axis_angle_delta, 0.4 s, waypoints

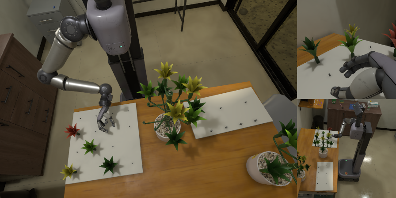R 443 -109 67, 74 43 -51, 49 -87 -3, 29, tips 13 19 105, 20 60 106, 5 60 105, -9 34 55. Base. Camera 712 122 807, -48 -1 -88, 14 99 -9

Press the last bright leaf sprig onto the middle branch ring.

position: 3.1 -10.0 -1.9; rotation: -0.05 -0.04 -1.00 28.5; gripper: 2.9; thumb: 0.0 0.0 0.0; index: 0.0 0.0 0.0; middle: 0.0 0.0 0.1; ring: 0.0 0.0 -0.1
